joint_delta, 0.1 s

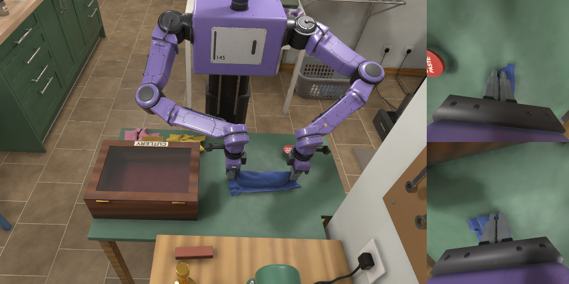R joints 58 18 103 87 -84 -111 12, 479 -14 29, 0 0 -100, -100 1 0, 7. L joints 71 53 89 103 -78 -91 -12, 481 223 30, 0 -1 -100, 100 -1 0, 6. Torso joints 834. Base. Camera 1150 -117 931, -68 3 -73, 0 100 4

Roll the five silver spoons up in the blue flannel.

R509503501508514490509498 L505506506509510487506499 B500500500
